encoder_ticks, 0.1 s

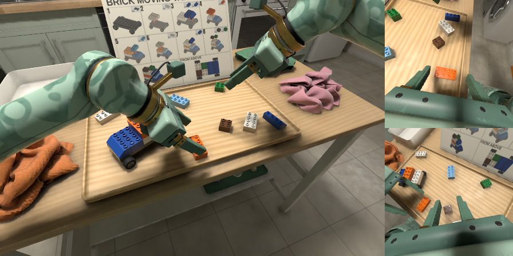R joints 102 70 -67 115 -107 83 -24, 560 -262 148, 43 44 -79, 71 -70 0, 37. L joints 96 12 -75 98 -115 76 -29, 491 -129 72, -1 -64 -77, -100 2 0, 86. Torso joints 167. Base. Head -21 45. Camera 225 -29 379, 66 -25 -71, -35 -94 0
3213,2849,1290,3358,830,2989,1780,37,3144,2186,1191,3165,736,2913,1715,86,167,0,0,2048,1812,2562

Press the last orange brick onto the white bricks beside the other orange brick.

3214,2847,1290,3358,828,2990,1783,37,3141,2178,1188,3159,730,2907,1719,86,167,0,0,2048,1811,2563
